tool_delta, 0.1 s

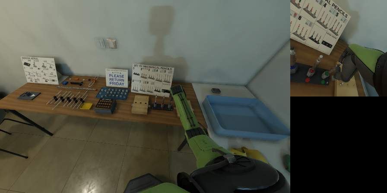R 232 598 575, 3 100 8, 39 -8 92, 9, tips 18 30 106, 18 64 108, 7 43 74, -10 40 66. Base. Head -17 45. Camera 737, 0 71 70, 100 0 0

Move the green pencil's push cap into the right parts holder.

R501500501500500499499t500500500i500500500m500500500r500500500 B500500500
